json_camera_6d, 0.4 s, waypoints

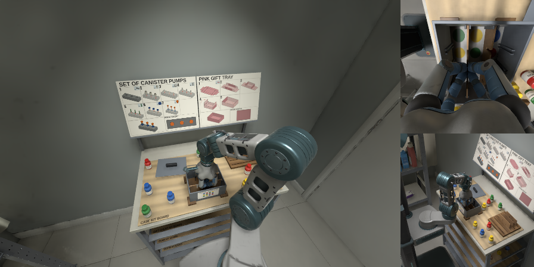R 28 257 696, -1 80 59, 51 -51 69, 4, tips 0 -11 157, 12 0 157, 0 12 157, -11 0 157. Base. Camera 704, 0 -80 -60
{"arm": {"position": [0.028, 0.257, 0.696], "rotation": [-0.858, -0.314, 0.406, 0.514, -0.505, 0.694], "gripper": 0.004, "thumb": [0.000, -0.011, 0.157], "index": [0.012, 0.000, 0.157], "middle": [0.000, 0.012, 0.157], "ring": [-0.011, 0.000, 0.157]}, "base": [0.000, 0.000, 0.000]}

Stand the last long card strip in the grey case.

{"arm": {"position": [0.028, 0.261, 0.699], "rotation": [-0.858, -0.316, 0.404, 0.513, -0.506, 0.693], "gripper": 0.000, "thumb": [0.000, 0.004, 0.148], "index": [-0.010, -0.002, 0.144], "middle": [0.001, -0.009, 0.144], "ring": [0.010, -0.002, 0.144]}, "base": [0.000, 0.000, 0.000]}
